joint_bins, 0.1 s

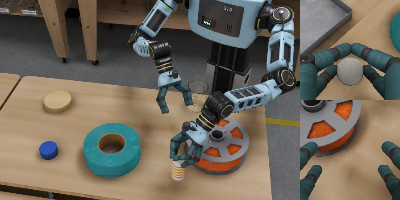R joints 42 18 -43 105 -132 75 -93, 524 43 131, 38 60 -70, 85 -53 0, 83, tips 19 -50 131, 19 49 131, -19 50 131, -19 -50 131. L joints 63 26 -47 64 -128 58 -88, 741 174 140, 67 -27 -69, -38 -93 0, 0, tips 19 8 127, 19 -5 126, -19 -24 132, -19 25 132. Torso joints 831. Base. Camera 1404 520 1089, -61 -41 -68, -56 83 -1

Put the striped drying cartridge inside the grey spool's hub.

128 128 128 128 128 128 128 189 128 128 128 128 128 128 128 128 128 128 128 128 127 138 130 148 130 138 136 24 128 130 129 128 124 130 128 124 130 128 132 130 128 128 128 128
